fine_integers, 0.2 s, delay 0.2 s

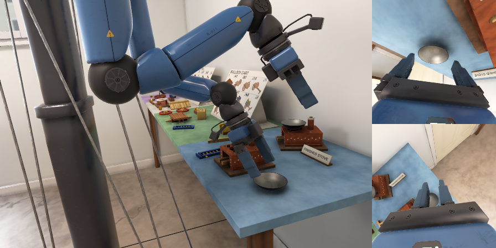R 466 -187 256, 48 -17 -86, -34 -94 0, 26. L 399 -94 63, 36 -35 -87, 69 72 0, 94. Base. Camera 154 -698 376, 7 96 -27, 99 -10 -9
46594,-18669,25642,29026,-5139,7962,2646,39867,-9398,6263,9862,24536,-2643,9400,0,0,0

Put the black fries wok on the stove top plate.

46594,-18664,25642,29026,-5140,7961,2646,40467,-10265,5080,9861,24539,-2644,9400,-11,1,0
